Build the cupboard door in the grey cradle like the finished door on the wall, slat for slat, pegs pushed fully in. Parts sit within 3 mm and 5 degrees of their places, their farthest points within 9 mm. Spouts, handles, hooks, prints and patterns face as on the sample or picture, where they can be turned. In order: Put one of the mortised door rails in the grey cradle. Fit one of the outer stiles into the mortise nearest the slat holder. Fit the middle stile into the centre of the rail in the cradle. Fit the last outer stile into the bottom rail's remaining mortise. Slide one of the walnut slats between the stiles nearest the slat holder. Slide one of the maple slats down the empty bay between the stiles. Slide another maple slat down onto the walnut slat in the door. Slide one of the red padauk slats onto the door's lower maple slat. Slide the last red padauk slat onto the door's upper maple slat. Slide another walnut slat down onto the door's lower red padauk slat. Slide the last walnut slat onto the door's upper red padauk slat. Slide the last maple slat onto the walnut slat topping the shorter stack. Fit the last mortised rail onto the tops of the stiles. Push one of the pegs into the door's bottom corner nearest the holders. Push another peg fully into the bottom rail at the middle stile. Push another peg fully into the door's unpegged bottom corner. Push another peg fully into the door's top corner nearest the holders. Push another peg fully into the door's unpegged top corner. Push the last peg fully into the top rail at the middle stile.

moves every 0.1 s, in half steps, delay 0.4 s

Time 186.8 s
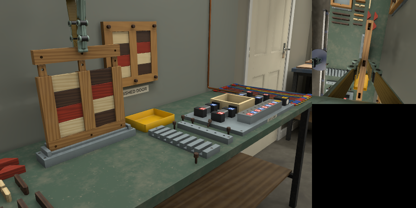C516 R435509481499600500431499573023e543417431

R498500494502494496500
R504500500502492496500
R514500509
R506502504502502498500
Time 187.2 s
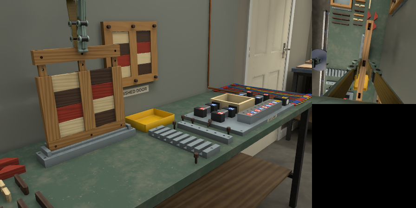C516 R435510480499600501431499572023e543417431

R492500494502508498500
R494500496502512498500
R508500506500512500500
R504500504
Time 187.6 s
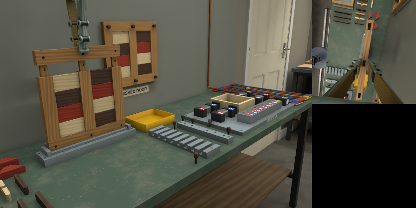C516 R436510481500600501429499571023e543417431

R492500494500500500500
R496500498500494500500
R510500507500488500500
R504502504500488500500
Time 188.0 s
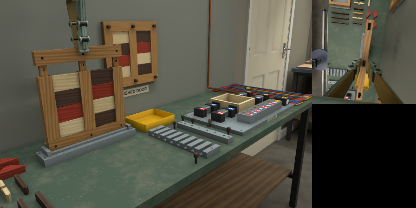C516 R436510481501600501434499575023e543417431

R492502494500492500500
R496502498500500500500
R508502506500508500500
R506504504500508502500
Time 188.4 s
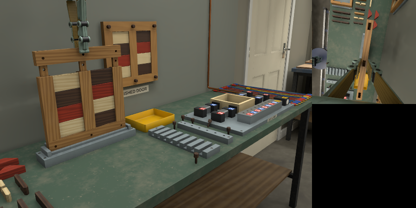C516 R436510481500600501430499571023e543417431

R496504496
R494504496498500500500
R498504500
hold
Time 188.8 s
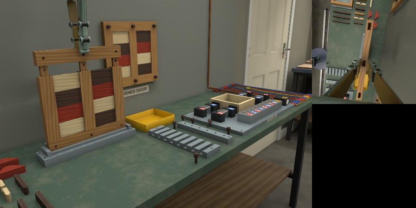C516 R436510481500600501431499573023e544416431

hold
hold
R504502504502498500500
R504498504504496498500
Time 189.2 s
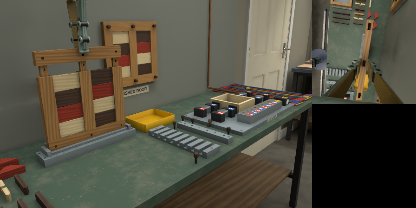C516 R436510481500600501431499573023e543417431

R496500498504502496500
R489500489502510496500
R496500496502510496500
R508502506502506498500
R502504504502500500500
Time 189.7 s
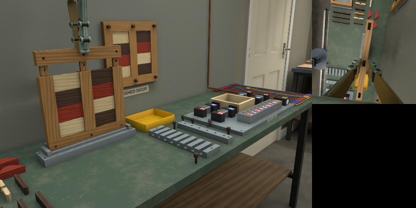C516 R436510481500600502431499572023e543417431

R492502494502494500500
R496502496502488498500
R508504506500488498500
R504504502
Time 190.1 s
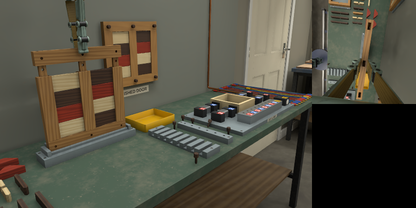C516 R436510481501600502434499575023e542418430

R492504494500502500500
R496504496500508500500
R508506506500512502500
R504506502498512502500
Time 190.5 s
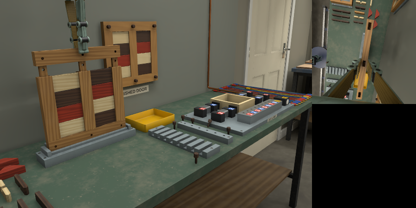C516 R436510481501600503429499571023e542418430

R492506492
R492508496498498500500
R504508504498492502500
hold
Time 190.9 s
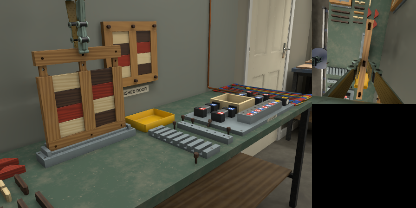C516 R436510481501600502434499575023e542417430

R502508502
R498508500
hold
hold
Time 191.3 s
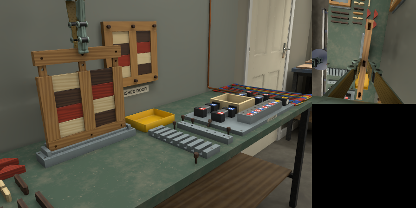C516 R436510481501600502432499573023e543417431

R494504496502506498500
R490500493502510496500
R500500500504506496500
R510502508502498498500
R502500500502492498500
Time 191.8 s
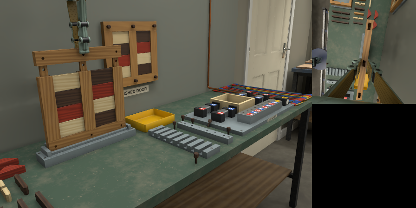C516 R436511481500600502433499574023e543417430

R490502492500488498500
R496502496500490498500
R508502508
R502502502500502500500
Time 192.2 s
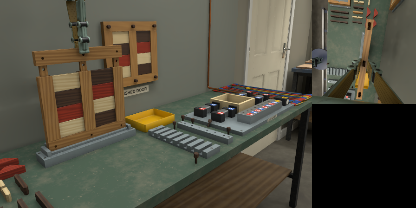C516 R436510481502600503431499573023e542418430

R492504492500510500500
R496504498500512500500
R508504508500510500500
R502504502
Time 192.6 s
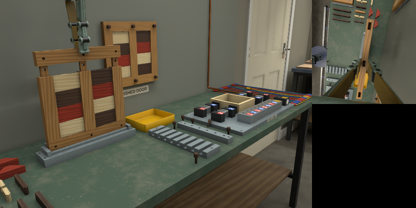C516 R436510481502600503430499571023e542418430

R492506494500498502500
R496506498500490502500
R508506506498488502500
R506508504498496502500
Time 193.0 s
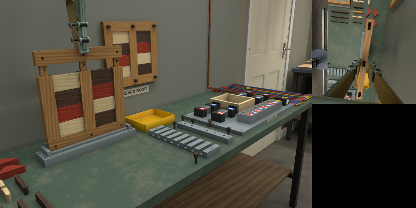C516 R436511481502600503434499575023e541418430

R496508498498506502500
hold
R498508500498502500500
hold
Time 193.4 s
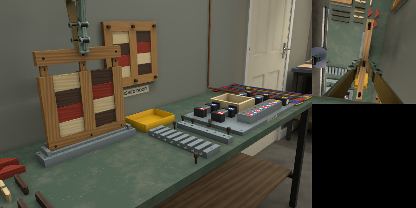C516 R436511481501600503431499572023e543417430

hold
hold
R504504504500498498500
R506500506502496496500
R498500498502492496500
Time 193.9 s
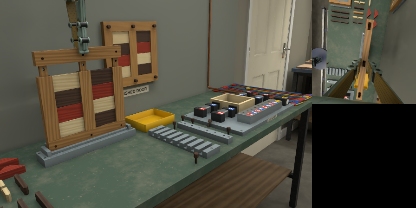C516 R436511481501600503432499573023e542417430

R491498490504492496500
R496500496504496498500
R508498506502504498500
R502498502500510500500
R492498494500514500500
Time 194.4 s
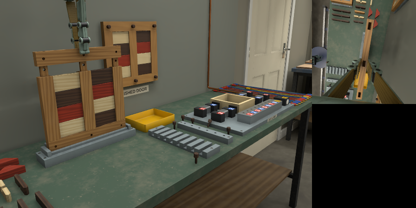C516 R436511481502600503430499571023e541418430

R496500496
R508500506
R502502504500496500500
R492502494500490500500
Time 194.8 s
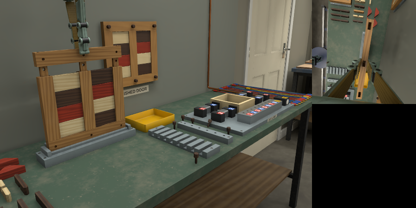C516 R435511480503600504433499575023e541419430

R498502498500488500500
R510502507502490500500
R502500502500496500500
R492502494500504500500
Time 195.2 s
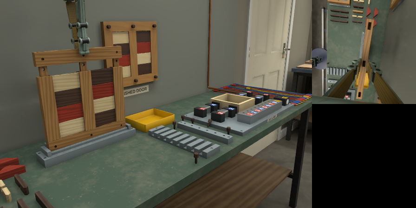C516 R435511480502600503432499573023e541418430

R494502496498506500500
R506502502498506502500
R506500506
hold
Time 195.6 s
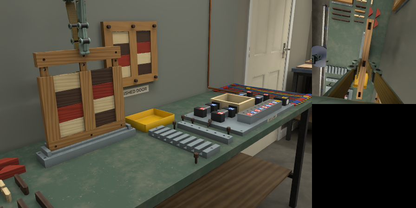C516 R435512480503600504431499572023e541418430

R498498500498500502500
hold
hold
R500508500500500502500
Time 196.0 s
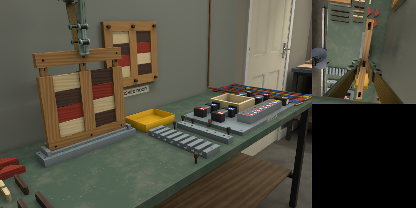C516 R436512481502600503432499573023e542418430

R500520500
R500530500500500500500
R500534500
R500544502
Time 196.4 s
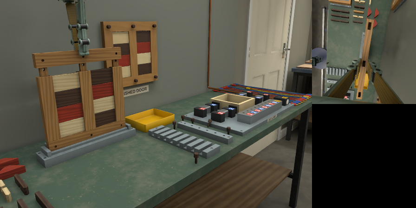C516 R436512481502600503432499573023e542418430

R498546500
R498544498
R498540498502500498500
hold
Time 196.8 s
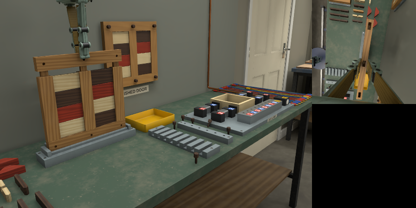C516 R436516481501600503432499573023e542418430

hold
R496518498
R498510498
R498504498
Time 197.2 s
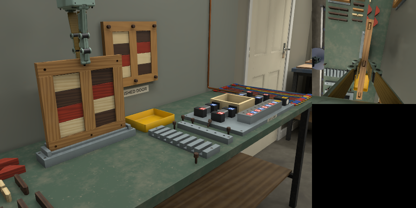C516 R436520481501600504432498573023e541419430

R498498498500500500500
hold
hold
hold
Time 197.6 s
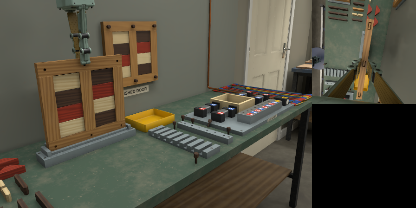C516 R436520481502600504432499573023e541419430

R500500500498500502513
hold
R500500500
hold
R500490500
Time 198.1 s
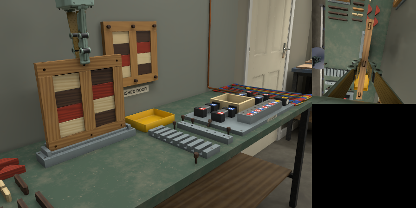C516 R436519481502600504432499573025e541419430

R500470500
R508448498498498502500
R524436495496492502500
R549450488490486501500
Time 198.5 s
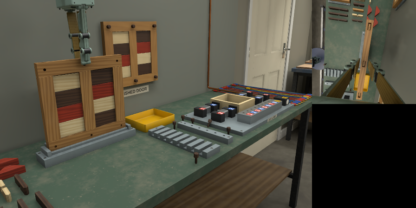C516 R436519481501600503432499573036e541418430

R573484480482478503500
R587520474476474503500
R592542469472472503500
R588556466472474503500
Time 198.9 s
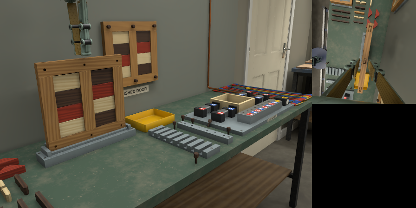C516 R441508479500600500428500569036e547412430

R588564466472476503500
R586564466474480503500
R584568468474482505500
R584568466474482505500
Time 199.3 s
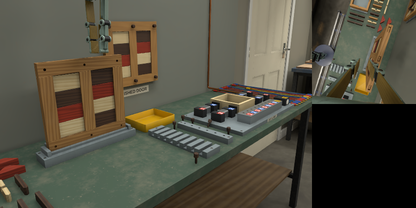C516 R457513474498599485417507555036e560401432

R584568468476484507500
R582570468478488507500
R584570466478490507500
R582570468478492509500
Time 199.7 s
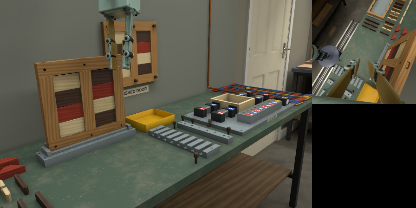C516 R475527467497595468409511541036e568397437

R582570468479492511500
R584570468481494511500
R584570468482496509500
R582568468484498509500
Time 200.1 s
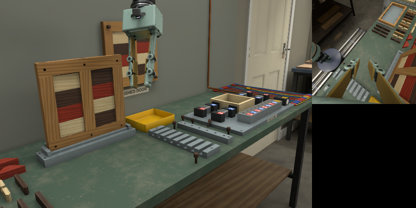C516 R492542460494588453406510531036e573397443

R580570468486500509500
R580572468486502509500
R574578472488502507500
R563576477492502506500
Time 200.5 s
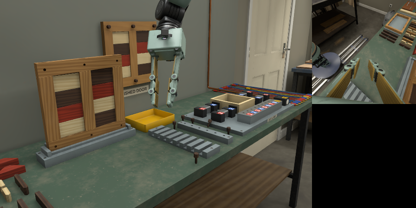C516 R510557453488580441404505527036e577399452

R547570482494502502500
R529558489498500500500
R514542495
R506526496
